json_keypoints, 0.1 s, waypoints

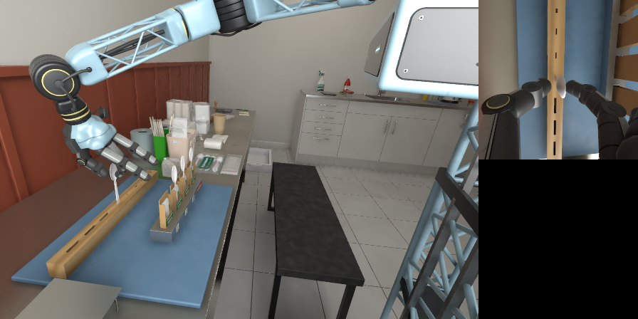R 771 48 159, -1 -36 -93, -96 -26 11, 20, tips 0 -23 176, 30 124 157, 0 21 178, -30 124 157. Base. Camera 200 513 482, 34 -86 -37, -92 -39 7
{"arm": {"points": [773.1, 90.9, 271.2, 790.8, 53.0, 156.9, 752.0, 42.7, 161.5], "thumb": [0.0, -22.8, 175.9], "index": [30.3, 124.4, 157.0], "middle": [0.0, 20.8, 178.0], "ring": [-30.3, 124.3, 157.3]}, "base": [0.0, 0.0, 0.000]}

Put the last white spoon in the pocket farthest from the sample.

{"arm": {"points": [772.9, 90.7, 271.5, 791.1, 52.9, 157.2, 751.5, 42.4, 161.8], "thumb": [0.0, -23.6, 176.2], "index": [30.3, 124.5, 156.9], "middle": [0.0, 20.9, 177.9], "ring": [-30.3, 124.4, 157.2]}, "base": [0.7, 0.0, 0.001]}
